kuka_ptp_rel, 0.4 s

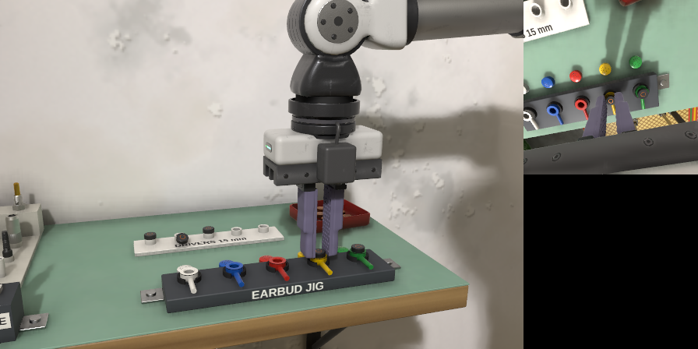R joints 59 103 -85 128 103 -86 84, 613 43 37, 0 0 -100, -25 -97 0, 14. Torso joints 515. Camera 224 342 240, 83 -49 -25, -51 -86 0

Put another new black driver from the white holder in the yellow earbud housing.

PTP_REL {A1 0.03, A2 -0.05, A3 -0.06, A4 0.11, A5 -0.15, A6 0.08, A7 0.08}
GRIP(28.6)
